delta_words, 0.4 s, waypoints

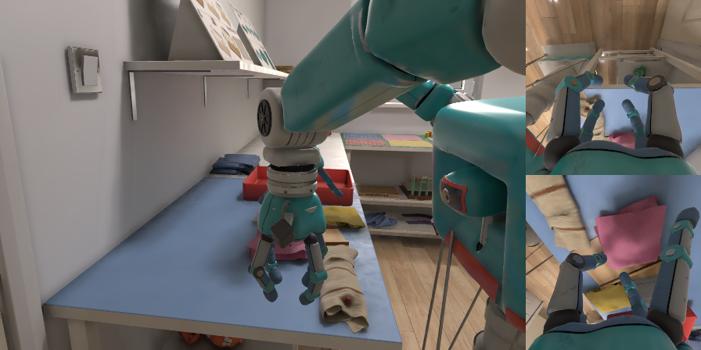R 87 252 766, -1 100 0, -31 0 95, 29, tips 0 -21 123, 92 0 112, 0 21 123, -92 0 112. L 36 251 421, 1 100 -1, -82 0 -57, 43, tips 0 29 123, 28 0 123, 0 -28 123, -28 0 123. Base. Camera 371, 0 24 97, 100 0 0

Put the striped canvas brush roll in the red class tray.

R right 31 up 11 near 64 ccw 17 close 1t500500500i503500497m500500500r496500497 L right 0 open 1t500501500i500500500m500499500r500500500 B500500500
